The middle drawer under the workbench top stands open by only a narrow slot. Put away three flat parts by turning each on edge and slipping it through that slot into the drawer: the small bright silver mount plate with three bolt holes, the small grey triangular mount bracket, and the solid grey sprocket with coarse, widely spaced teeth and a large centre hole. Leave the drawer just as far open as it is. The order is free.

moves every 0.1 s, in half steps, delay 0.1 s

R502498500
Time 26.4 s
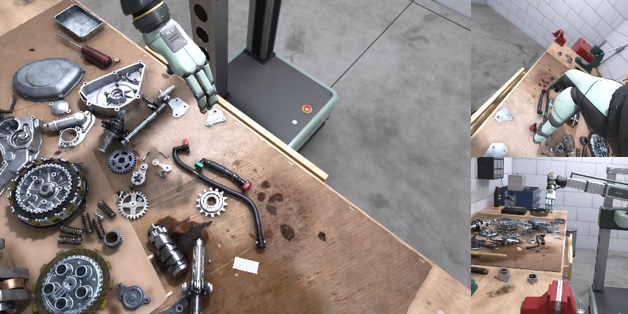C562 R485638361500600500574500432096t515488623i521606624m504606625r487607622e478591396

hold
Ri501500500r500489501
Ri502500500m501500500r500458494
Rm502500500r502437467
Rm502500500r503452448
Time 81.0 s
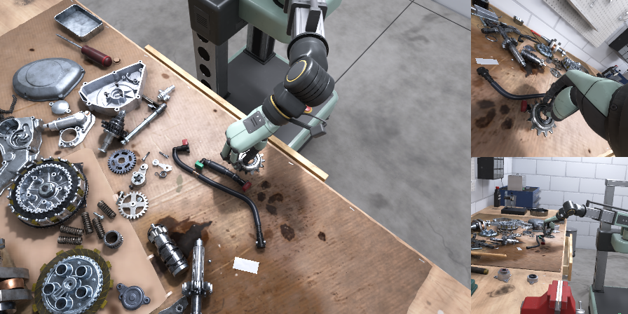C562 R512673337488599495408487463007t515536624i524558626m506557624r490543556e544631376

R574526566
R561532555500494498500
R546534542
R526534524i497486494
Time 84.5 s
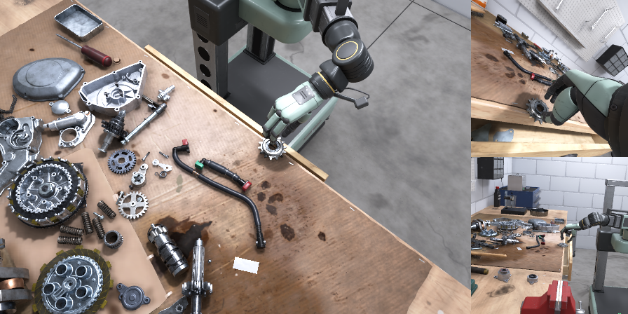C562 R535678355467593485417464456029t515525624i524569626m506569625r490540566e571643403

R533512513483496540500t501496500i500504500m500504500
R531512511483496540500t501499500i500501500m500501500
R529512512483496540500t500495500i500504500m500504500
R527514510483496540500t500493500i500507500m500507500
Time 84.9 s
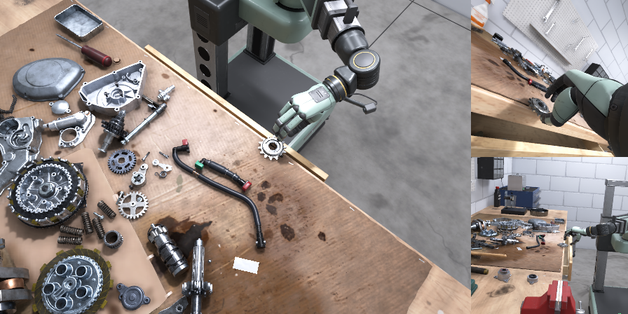C562 R540679357446581475430441459035t515522624i524572626m506572625r490540566e580655409

R523516508483496540500
R519518506483496540500t500500501i499500500m501500500
R512520505483496540500t500500501i500499500m500499500
R508522503483496540500t500502500i500498500
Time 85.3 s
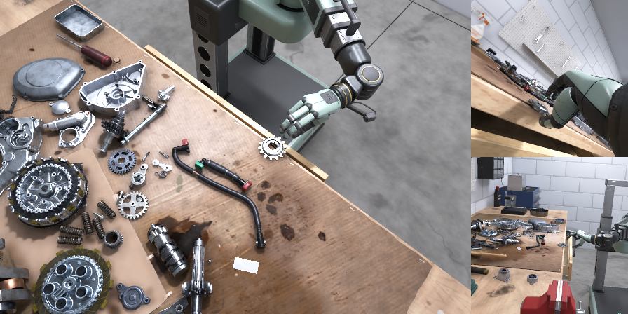C562 R543681359429562466448422465047t515516624i524578626m506578625r490540566e585668413

R504524500483498540500m500499500
R500524498485498537500t500503500i500497500m500498500
R487520491488498529500t500502500i500498500m500499500
R473512486492498521500t500508499i500496499m500497499r500500499
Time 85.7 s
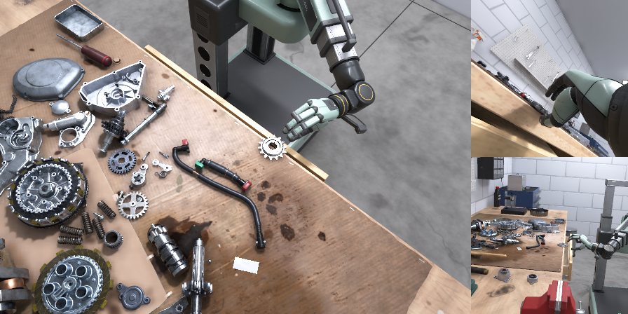C562 R544685359418540460469409473042t515518625i524576626m506576625r490540566e586682413

R464506481t500502500i500497500m500497500r500500501
R466502481t500503500i500497500m500498500r500500501
R479500488t501509498i499494499m500495499r500500498
Rt500499500i500501500m500499500r500500499
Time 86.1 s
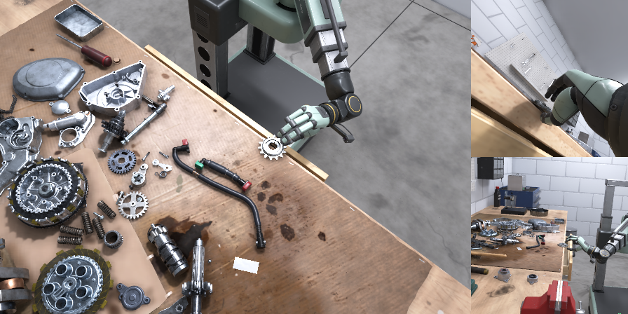C562 R538686356415531457478405476035t515522624i524572626m506573625r490540566e581688410

Ri500502500r500500501
Rr500500501
hold
Rt500502500i500499500m500499500
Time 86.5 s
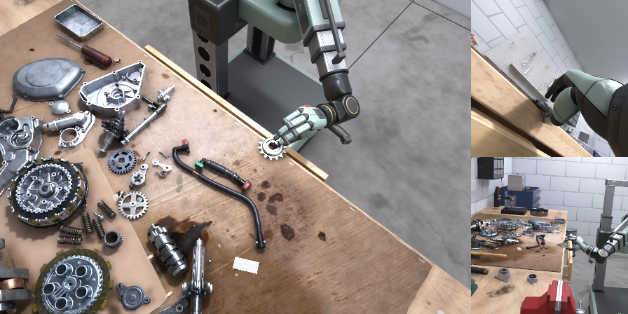C562 R537686356415531458478405476035t515522624i524572625m506572625r490540566e580688410

Rt500505500i500496500m500496500
Rt500505500i500496500m500496500
Rt500505500i500496500m500496500
Rt500504500i500496500m500496500
Rt500504500i500496500m500496500
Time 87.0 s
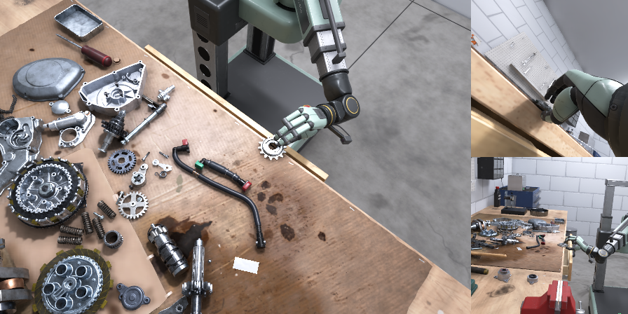C562 R537686356415531458478405476025t515527624i524567625m506567625r490540566e580688410

Rt500504500i500496500m500496500
Rt500499500i500496500m500496500
Ri500496500m500496500
Ri500495500m500496500
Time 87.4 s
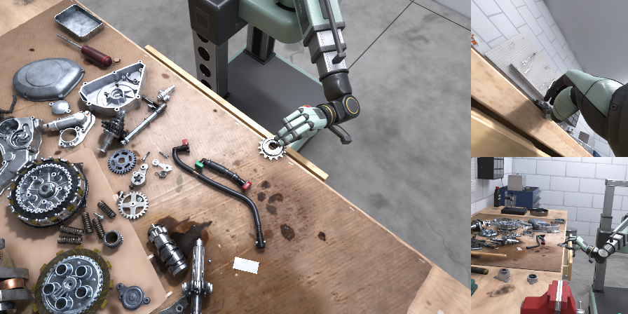C562 R537686356415531458478405476017t515530625i524562625m506562625r490540566e580688410

Ri500495500m500495500
Ri500495500m500495500
Ri500499500m500495500
R500500498m500495500
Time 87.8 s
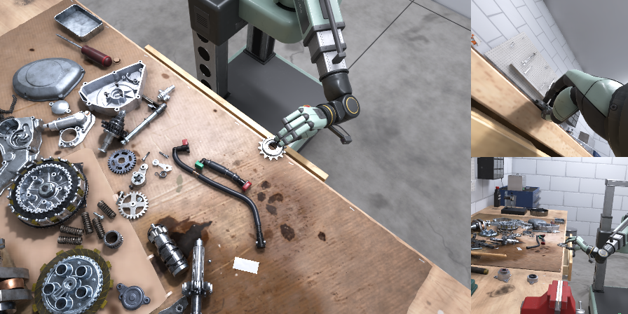C562 R537686356415531458478405476013t515528624i524558626m506556625r490540566e580688410

Rt500505499i499496499m500498499
Rt501515496i499491497m499495496r500500498
Rt502524492i498488495m499491494r500500497
Rt502525491i497486495m499489494r500500497
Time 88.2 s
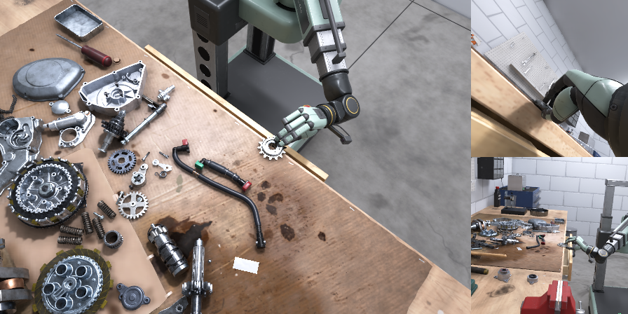C562 R537686355415531458478405476010t515530624i524557626m506555625r490540565e580688410

R502498500m499489494r500500497
R502486502r500500497
R502470504i497486494r500500497
R507452507507500493500r500500497
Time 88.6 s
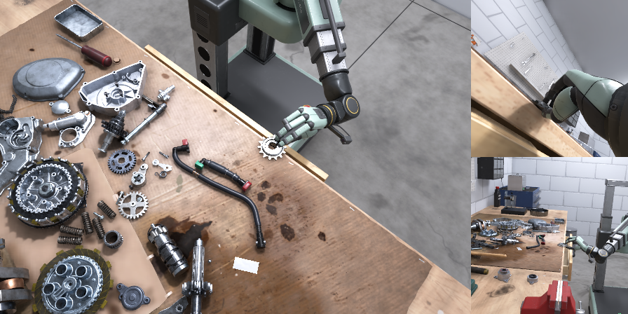C562 R537685355415530458478405476008t515531624i524556626m505554624r490540561e580687410

R511440511515500487500
R513442513522500480500m501489495r500501498
R513450515528500476500
R513464513530500473500
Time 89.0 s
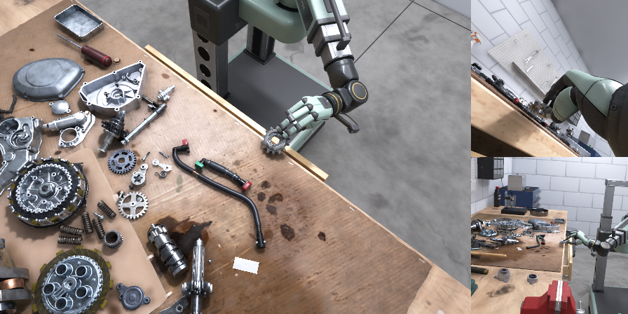C562 R539677357417539460471409469007t515532624i523555625m505554625r490541558e581676413

R513474511532500471500i498488495r500501499
R511484507532500471500
R509490507532500471500
R506494505530500471500m498488493r500501499
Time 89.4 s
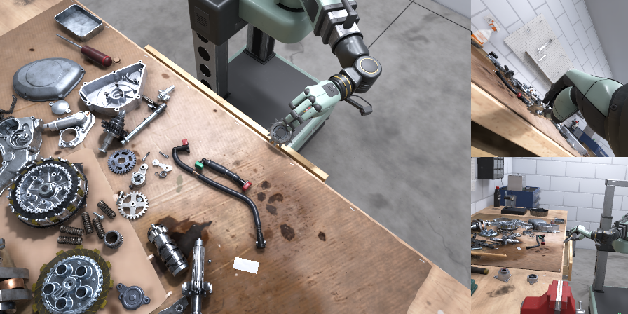C562 R541673360426560470456423453007t515532624i524554625m507555625r490542557e583661415

R506494505530498471500
R506496503526498476500
R506496503522498480500
R504498502513500489500
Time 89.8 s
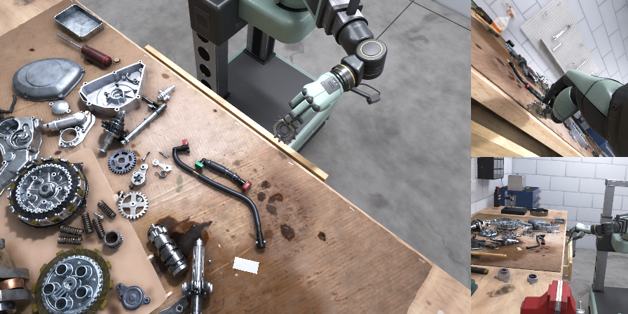C562 R542673361438576482445441441007t515532624i524554625m506555625r490543556e581651414

hold
hold
hold
R500516498
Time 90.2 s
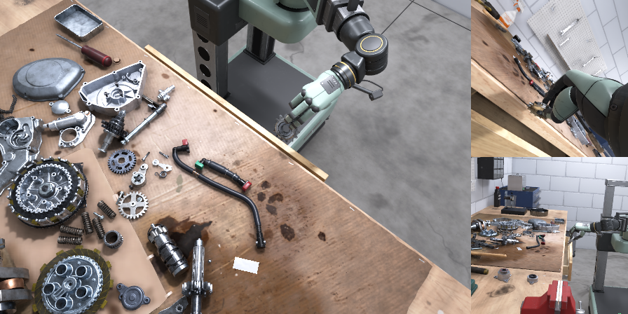C562 R543673362442580487442448437007t515532624i524554625m506555625r490543556e581648413

R500536498502500500500
R498558496
R498568496
R498574496
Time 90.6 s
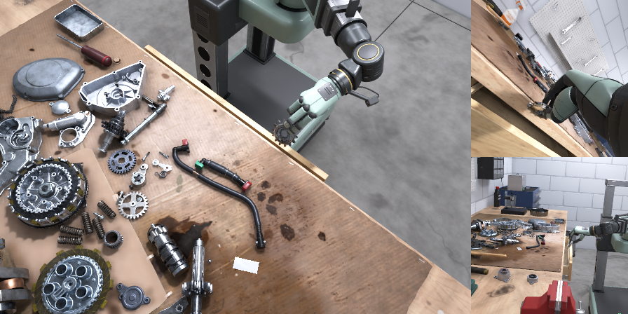C562 R543680361442580487442448437007t515532624i524554625m506555625r490543556e581652413

R498572494
R495564492
R493550493
R496534494
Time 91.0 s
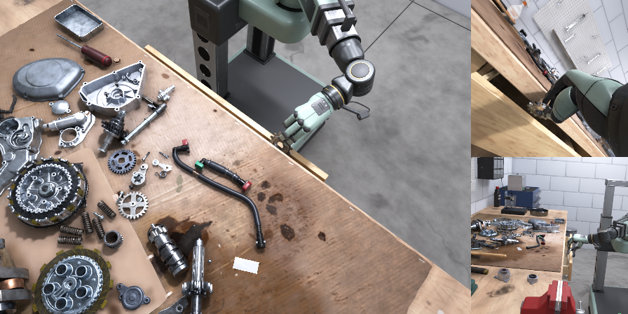C562 R542693360442580487442448437007t515532624i524554625m506555625r490543556e580662412

R498522494
R500512496
R500506498t503517494i498491496m500491495
Rt501506499i499497499m500497499
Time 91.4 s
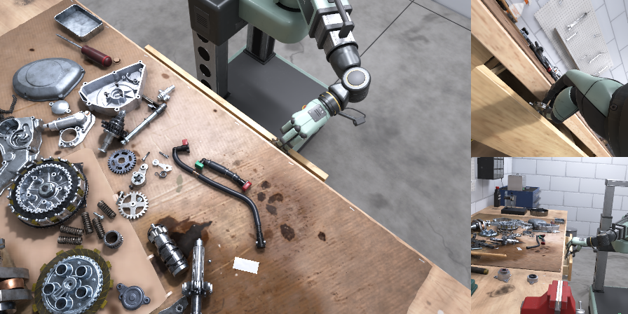C562 R541697359442580487442448437007t515532624i524554625m506555625r490543556e580666411

Rt500499500i500501500m499500500
Rm499501500
Ri500501500
Rt500496500i500508500m500508500r500498504
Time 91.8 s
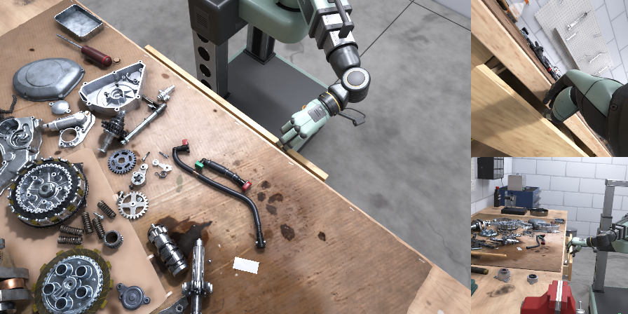C562 R541697360442580487442448437008t515532624i524555625m506555625r490543556e579666411

Rt500495501i500509500m500509500r500497506
Rt500497501r500498507
Rt500500501m501503500r500500506
Rt500502500r500500504
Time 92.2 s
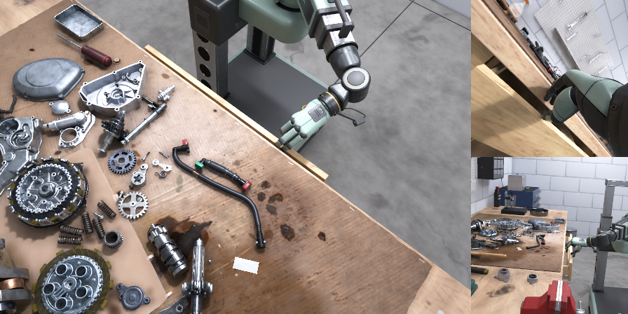C562 R541697360442580487442448437021t515527625i524564625m506564625r490540563e580666411

hold
Rr500500501
hold
hold
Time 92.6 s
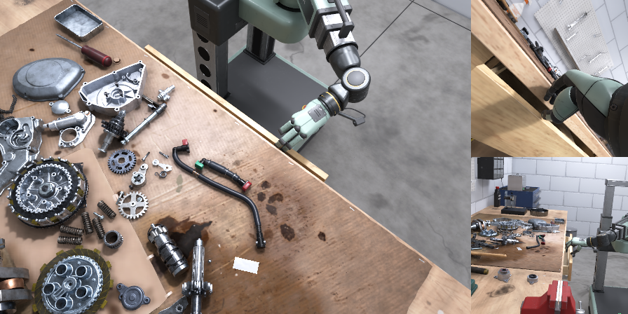C562 R541697360442580487442448437020t515529624i524564625m507564625r490540566e580666411

hold
R502480500
R502458502
R504428504500500498500
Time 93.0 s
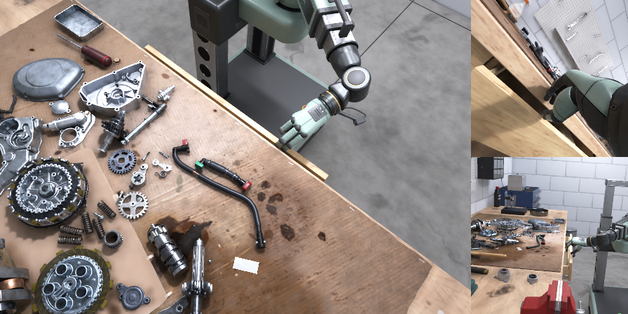C562 R541695360442580487442448437020t515529624i524564625m507564625r490540566e580666411

R504408506502500498500t500498500i500502500m500502500
R509396509505500494500t500495500i500505500m500505500
R511392513511500491500t500492500i500508500m500508500
R515392515513500489500t500490500i500510500m500510500
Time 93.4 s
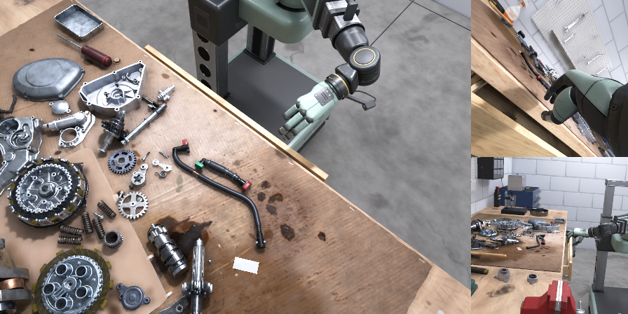C562 R542680361444582489441451436027t515526624i524568625m507568625r490540566e580654411

R515394517515500489500
R515408515513500489500
R513424511511500491500
R509454507
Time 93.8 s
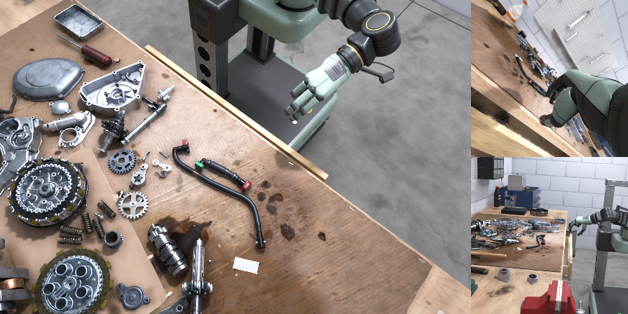C562 R545662364451587496438461432044t515517624i524576625m507576625r490540566e580635411

hold
hold
hold
hold
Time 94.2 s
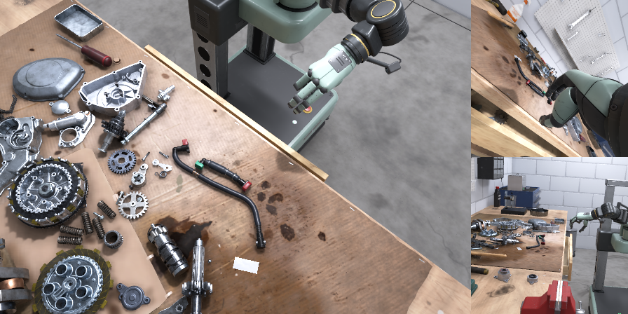C562 R546658365452588498437464431044t515517624i524576625m507576625r490540566e580629411

hold
hold
hold
hold
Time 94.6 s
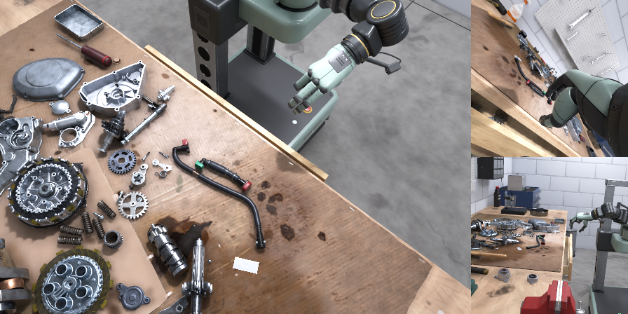C562 R546658365452587498437463431044t515517624i524576625m507576625r490540566e581630411

hold
hold
hold
hold
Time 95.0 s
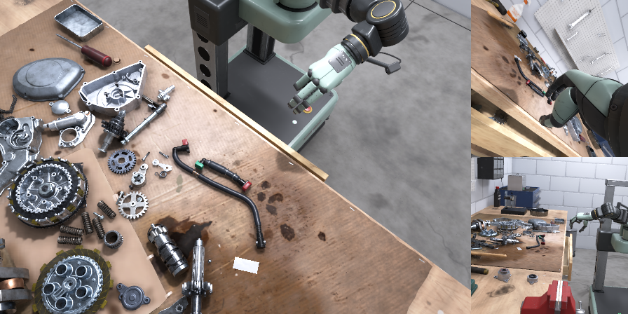C562 R546658365452587498437463431044t515517624i524576625m507576625r490540566e581630411

done
